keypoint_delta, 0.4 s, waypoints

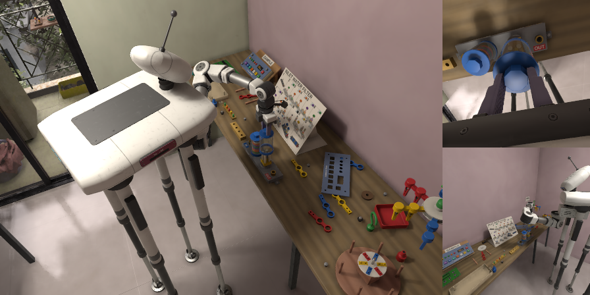R 107 1072 1178, 1 100 0, 38 0 -92, 33. Base. Camera 1334, -7 70 71, 100 10 0

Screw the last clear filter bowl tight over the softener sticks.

R497542500504500493495500513
